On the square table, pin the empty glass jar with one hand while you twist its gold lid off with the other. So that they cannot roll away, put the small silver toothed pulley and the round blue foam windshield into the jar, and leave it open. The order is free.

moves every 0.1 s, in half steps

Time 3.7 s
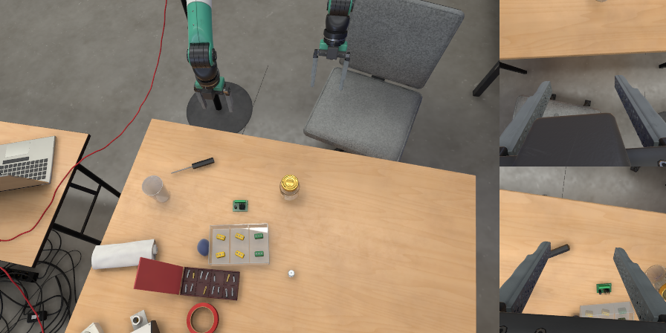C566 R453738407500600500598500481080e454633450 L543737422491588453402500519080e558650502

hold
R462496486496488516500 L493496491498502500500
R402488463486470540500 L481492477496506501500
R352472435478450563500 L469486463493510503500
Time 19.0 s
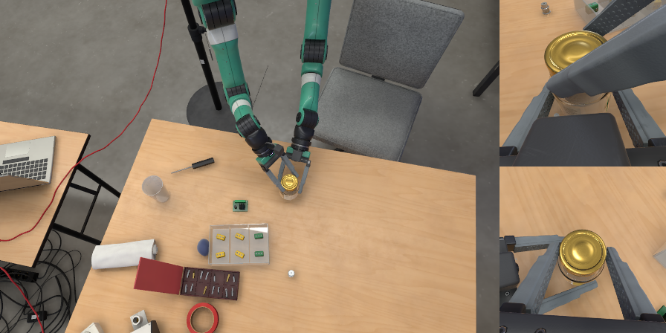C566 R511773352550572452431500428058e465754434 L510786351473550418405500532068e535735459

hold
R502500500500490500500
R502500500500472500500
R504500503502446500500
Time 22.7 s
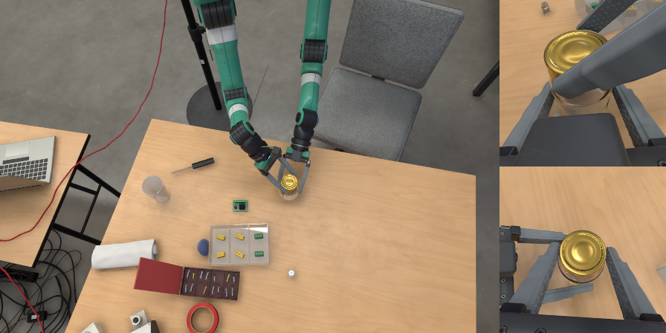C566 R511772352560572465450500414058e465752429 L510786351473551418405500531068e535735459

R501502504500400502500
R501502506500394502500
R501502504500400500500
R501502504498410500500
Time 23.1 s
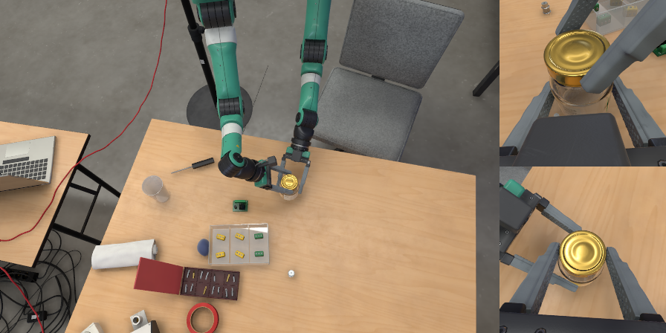C566 R511772353569572507510501400058e463740409 L510786351473550418405500531068e535735459

R499502504498420500500
R499502504498432502500
R499502504498446502512
R499502504498468500500
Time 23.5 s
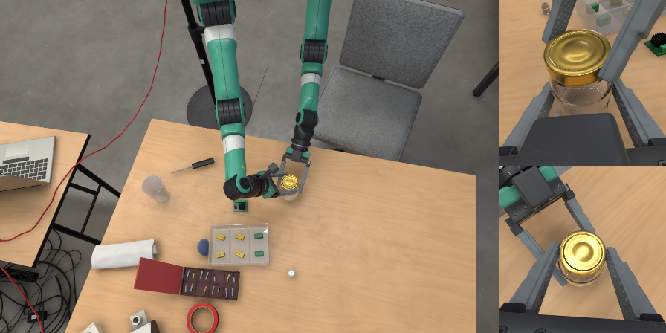C566 R511772353561572534548501412059e466721392 L510786351473550418405500531068e535735459

R499502504498484500500
hold
R500500498500502502500
R500500498500518500500
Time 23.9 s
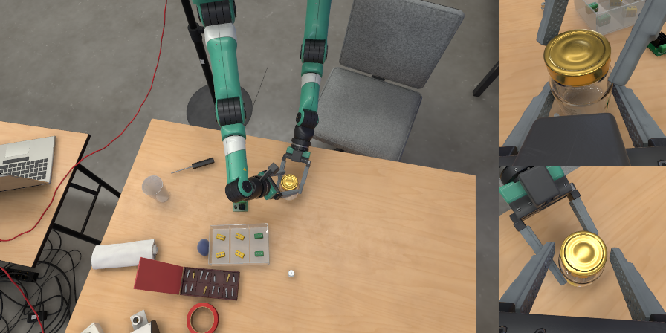C566 R511772353560572535551500414070e467717389 L510786351473550418405500532068e535735459

R500502498500534500500
R500504500500552500500
R502502500500568500500
R502500498500582500500
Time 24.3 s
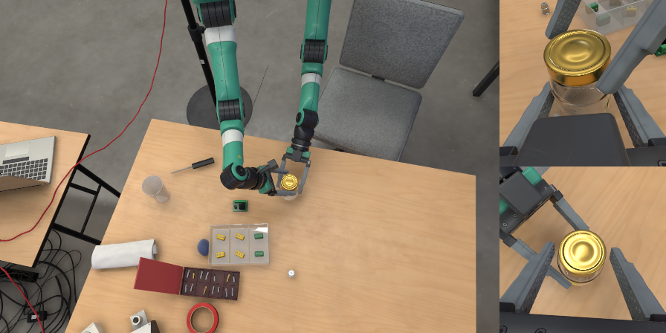C566 R511773353567573514521500402070e464732400 L510786351473550418405500532068e535735459

R502500498500594498500
R500500498500602498500
R500500498500606498500
R498498498500602498500
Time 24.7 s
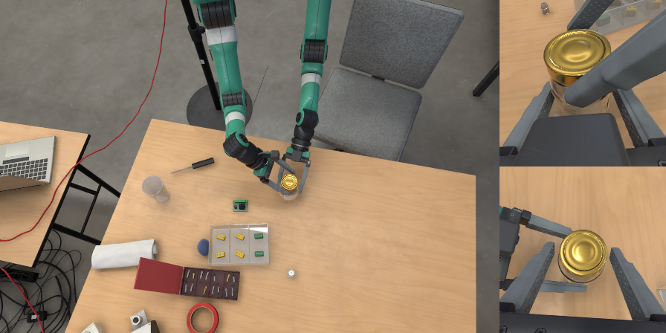C566 R511773352563573473461500408070e464748421 L510786351473550418405500532068e535735459

R498498498499586496500
R498498498498562498480
R498498500498534498500
hold
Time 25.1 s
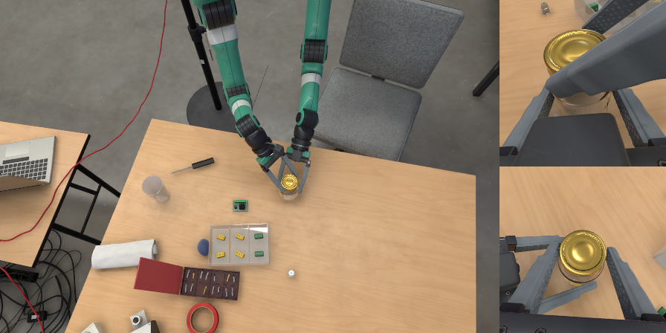C566 R511772352550572452431500428059e465753434 L510786351473550418405500532068e535735459

hold
R500500500500494500500
R502500500500478500500
R502500502502456500500
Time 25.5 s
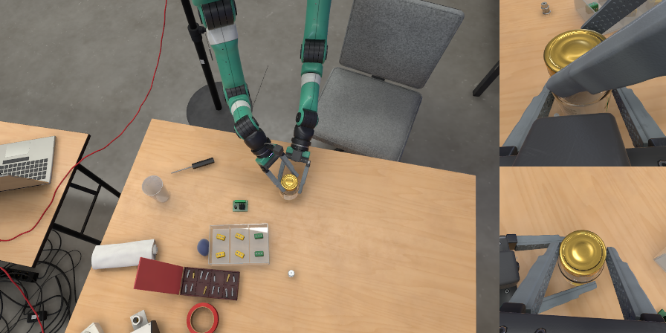C566 R511772352553572456436500423058e465753433 L510786351473550418405500531068e535735459

R502502502500428500500
R501502504500408500500
R501502504500398500500
R501502504500398502500
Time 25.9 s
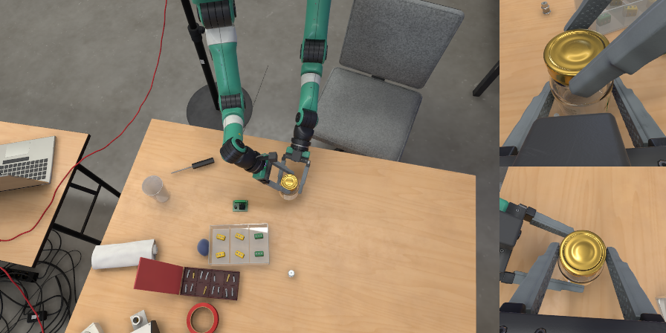C566 R511772353569572490485501401058e463747418 L510786351473550418405500531068e535735459

R501502504500404502500
R499502504498412502500
R499500504498424500500
R499502504498438500500
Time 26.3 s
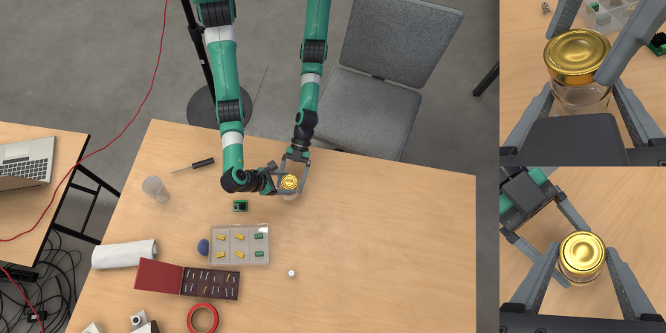C566 R511772353565572526537500407058e464729398 L510786351473550418405500531068e535735459

R499500504498454500500
hold
hold
R500500502500498500500
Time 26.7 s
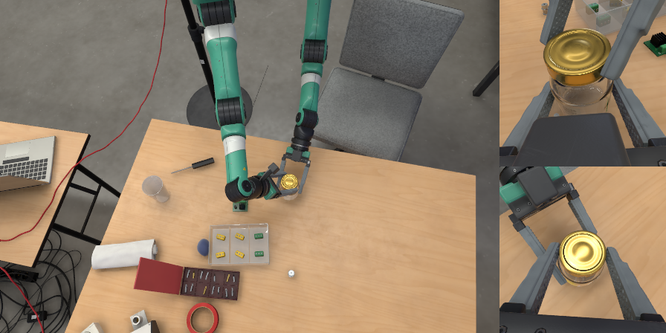C566 R511772353560572535551500414058e467717389 L510786351473550418405501531068e535735459

hold
hold
hold
R500500502500500500511
hold
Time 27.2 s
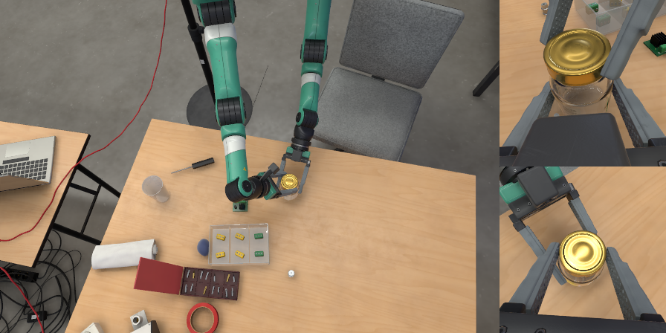C566 R511772353560572535551500414058e467717389 L510786351473550418405500532068e535735459

hold
hold
hold
hold
R500502498500508500500
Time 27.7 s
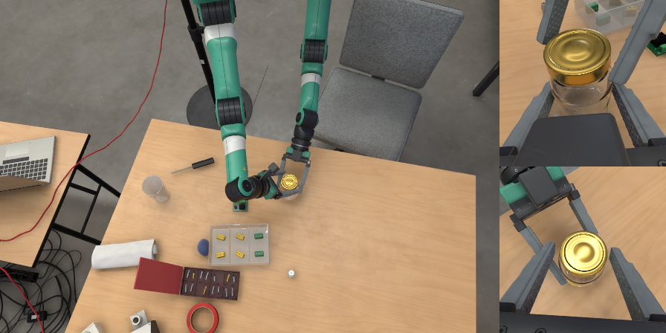C566 R511772354560572535551500414069e467717389 L510786351473550418405500532068e535735459

R500502498500522500500
R500502498500540500500
R500500498500558500500
R502500498500574500500
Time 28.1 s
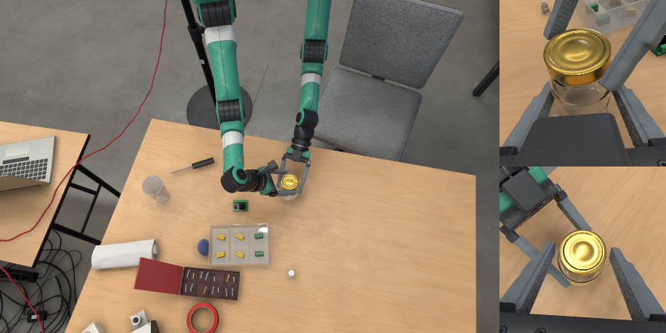C566 R511772353566573519527500404069e465730398 L510786351473550418405500532068e535735459

R502500498500588500500
R502500498500598498500
R500500498500604498500
R499500496500606498500
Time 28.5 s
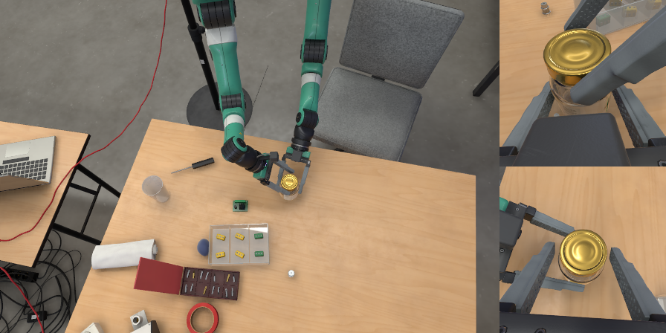C566 R511772353565573479469500405069e463747418 L510786351473550418405500532068e535735459

R499498496498594498500
R498496498498576498481
R498498498498550498500
hold
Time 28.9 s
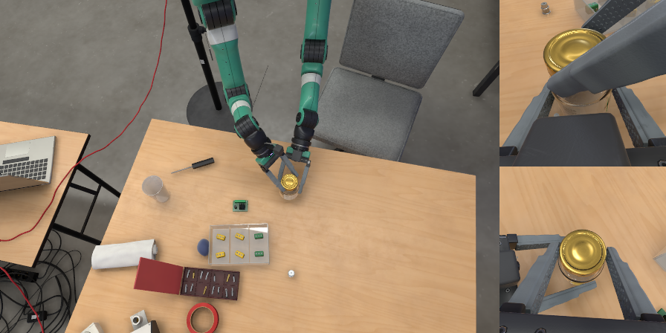C566 R511772352551572453432500427058e465753433 L510786351473550418405500532068e535735459

hold
hold
R500500500500490500500
R502500500500472500490
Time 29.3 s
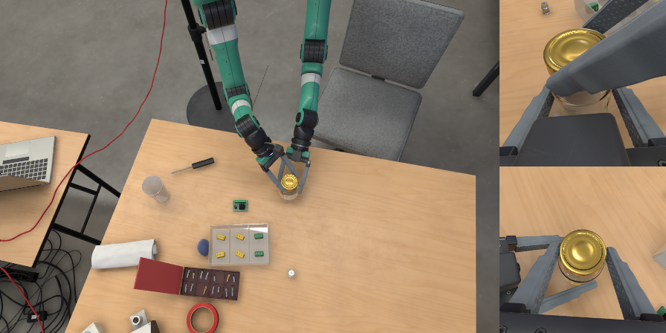C566 R511772352551572454433500426058e465753433 L510786351473550418405500531068e535735459

R502500500500444500500
R504502503500418500500
R503502505500402500500
R503502505498396500500
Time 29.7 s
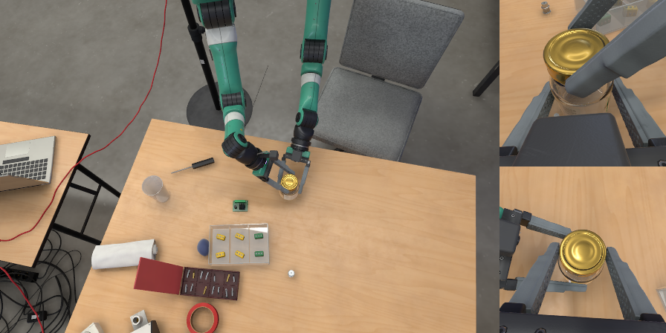C566 R511772352566572478468501405058e463748421 L510786351473551418405500531068e535735459

R501502504498400500500
R501502504498408500500
R501502504500416500500
R501500504500428502500
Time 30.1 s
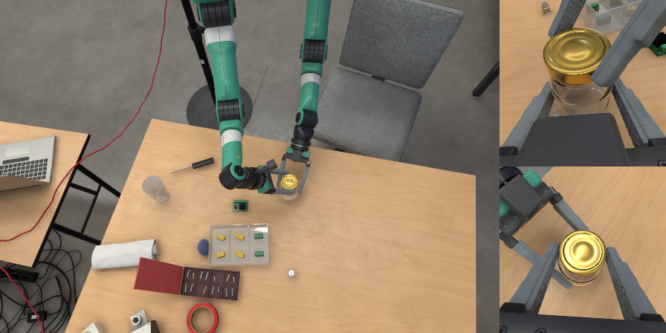C566 R511772353566572522531501405058e464733400 L510786351473550418405500531068e535735459

R499500504498442500500
R499494506498464500500
R499488504500482500500
R499490504
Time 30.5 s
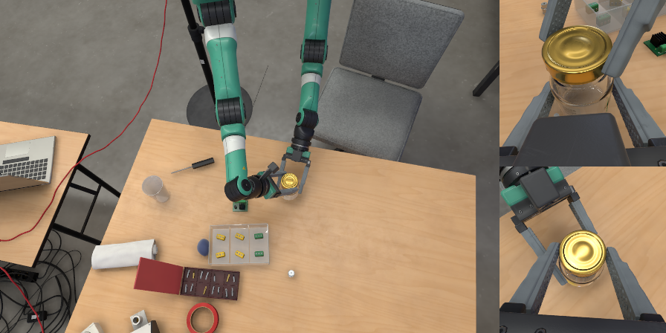C566 R511771354560572535551500414058e467718390 L510786351473550418405500532068e535735459

hold
hold
hold
R500490500
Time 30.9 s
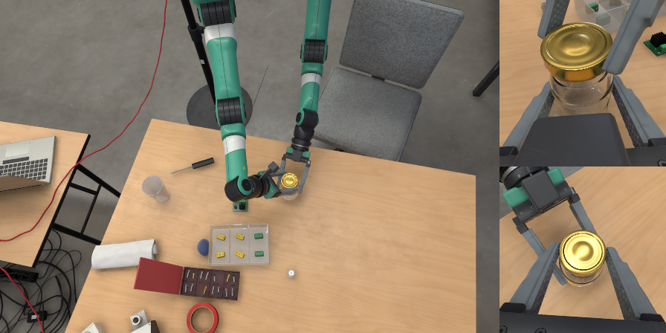C566 R511770354560572535551500414058e467717390 L510786351473550418405500532068e535735459

R498484500498502500500 L500500500500500500512
R491482503494512499500
R483490506490524499500
R478494511486532498500
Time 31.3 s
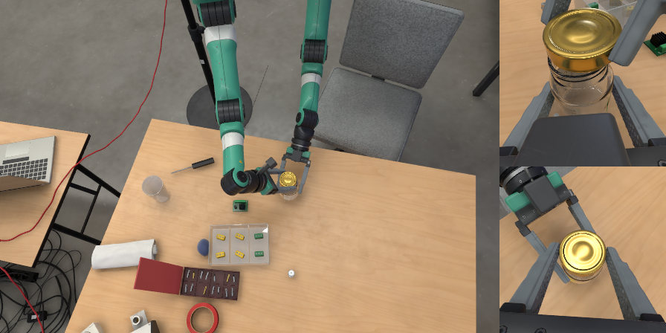C566 R509768354562573527543496410058e465725394 L510786351473550418405500532068e535735459

R476496515486534498500
R454502523488548498500
R426510535492564499500
R404534548504572501500
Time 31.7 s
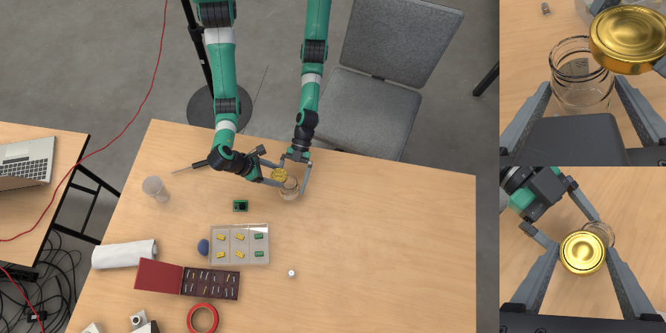C566 R500768358567574501513489402058e460741410 L510786351473550418405500532080e535735459

R397560553518564505500
R404586548522558499500 L503496507
R413598542515556494500 L506488515
R430598534505550491500 L512478538
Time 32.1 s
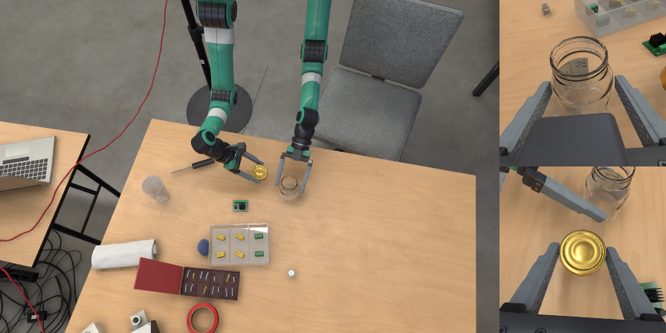C566 R484782366566574484477500403058e454752429 L510785352473550418405500532080e535737461

R451586527501538494500 L519468560
R474564514499522496500 L525462575
R487540504 L527464579
R496522501 L523478574
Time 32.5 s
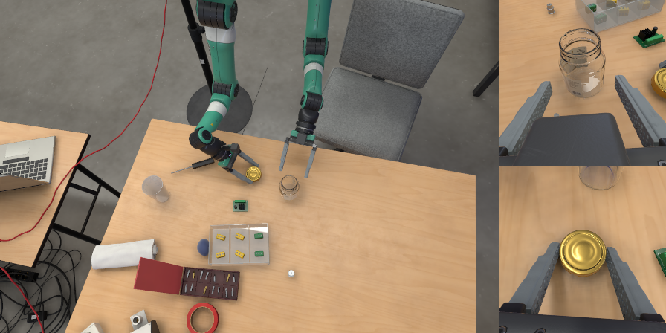C566 R479793369565572476465500406058e455755441 L515779365473550418405500531080e538747475

L519494563
L514502541
L507504521
hold
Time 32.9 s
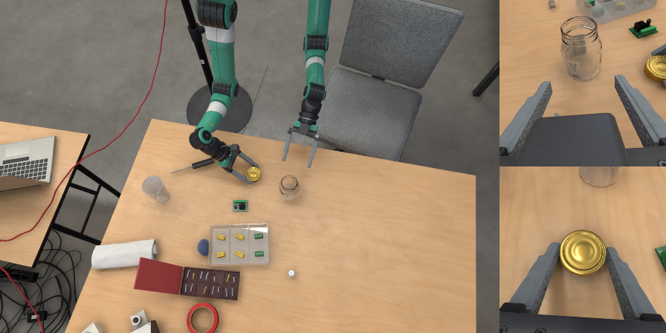C566 R479794369565572475465500406058e455755441 L517779372473550418405500531080e539751483

hold
hold
R500500498500500500518
hold
hold
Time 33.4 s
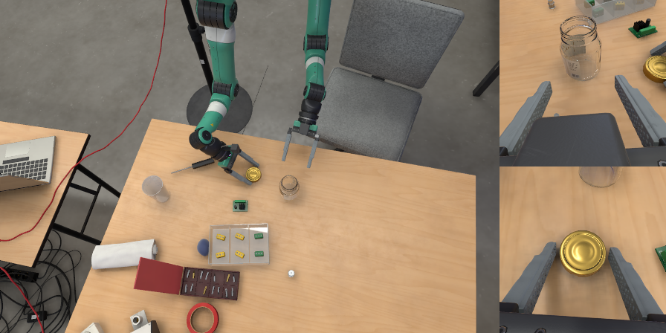C566 R479794369565572475465500406073e455755441 L517779373473550418405500532080e539751484

hold
hold
hold
R500496500
R500482500
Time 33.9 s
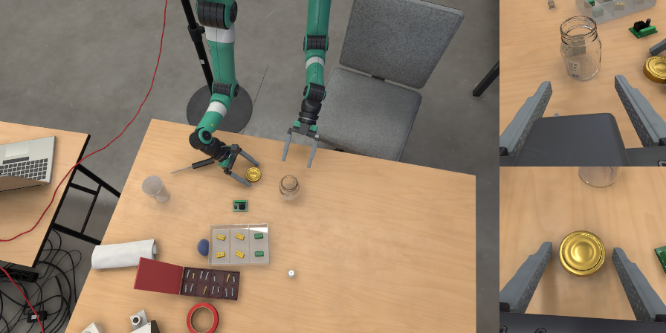C566 R479793369565572476465500406076e455755441 L517779372473550418405500532080e539751484

R495462493500504502500
R480434473501514504500
R461414448501526506500
R441408418501540506500
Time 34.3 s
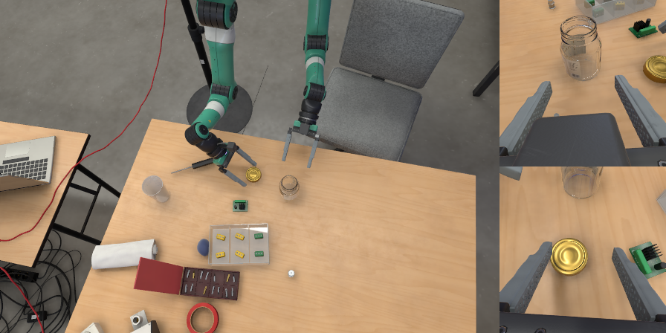C566 R476784365562573471458500409076e454755438 L517779372473550418405500532080e539751484

R426414400501548506500
R418424389499554504500
R413436382495558503488
R407456377492562501500
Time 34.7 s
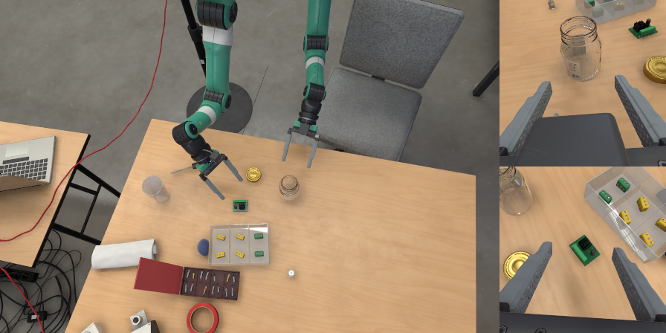C566 R462770347548575454433498426076e449750426 L517779372473550418405500532080e539752484

R404480374488564498500
R404506372485562494500
R406528375481560491500
R409546379479558489500
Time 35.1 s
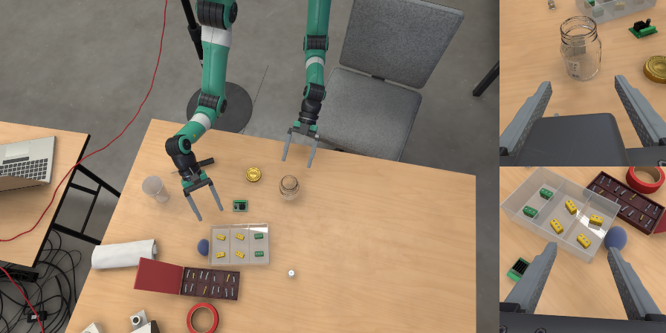C566 R443770322528568432409497460064e446746418 L517779372473550418405500532080e539752484

R415552392479552489500
R432546417481542491500
R452532444485530494500
R476518472
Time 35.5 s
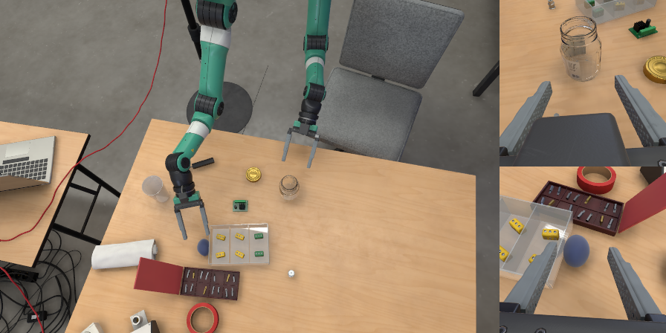C566 R432776308514560421402500482064e444742414 L517779372473550418405500532080e539752484

hold
R498504498
R500504500
hold
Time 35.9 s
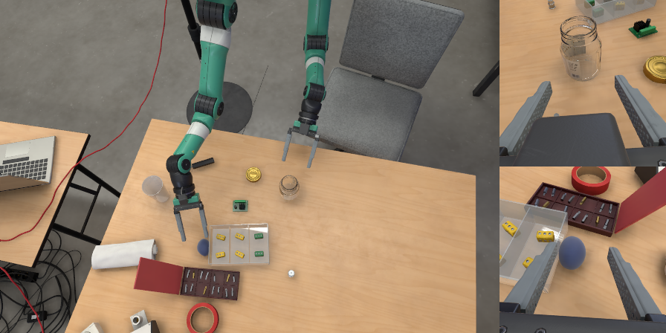C566 R431777307513559420401500484064e444742413 L517779372473550418405500532080e539751484

hold
hold
R515498492502512484500
R533494483503524468500
R551488473505536452500
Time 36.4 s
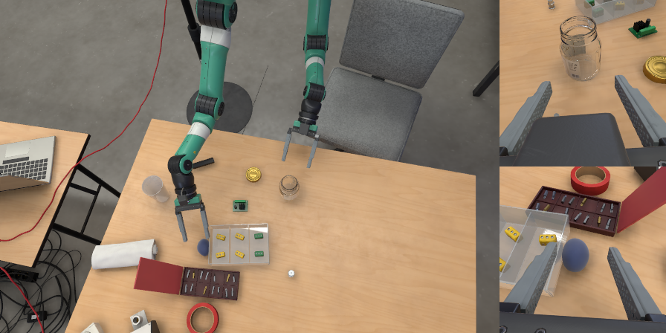C566 R434777306513559420401508490064e445742413 L517779372473550418405500532080e539751484

R557488470506540446500
R555488472506540446500
R546492475505534454500
R529510484502524470500
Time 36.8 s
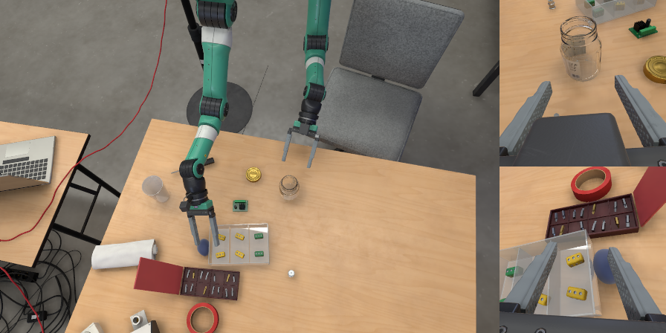C566 R443775301512558419408538513064e449741410 L517779372473550418405500532080e539751484

R513530494
R502538500
R496530501
R484516498
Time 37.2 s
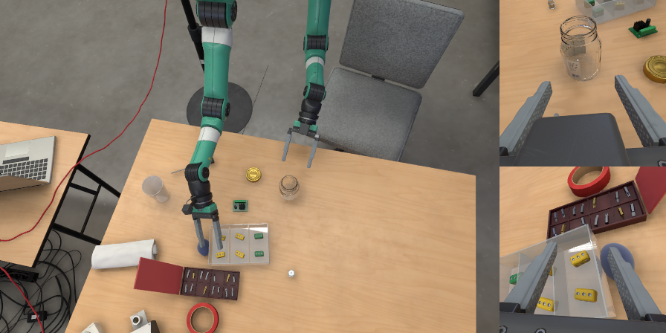C566 R445780300511557419412543518064e450740410 L517779372473550418405500532080e539751484

R470508496
R454502495502498502500
R446502494
R442502493499496504500
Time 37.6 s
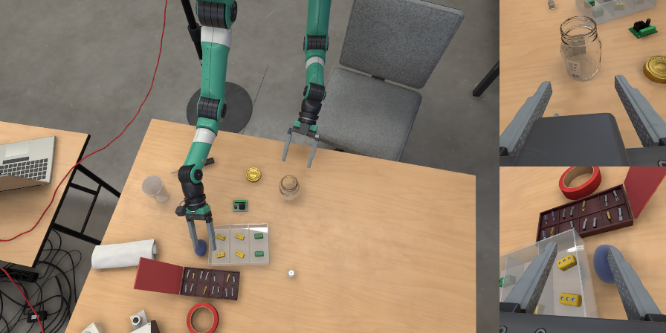C566 R438781299511558419411542518064e446738408 L517779372473550418405500532080e539751484

R444502494499494508500
R450504497497488518500
R458508498496482528500
R475524502494472540500
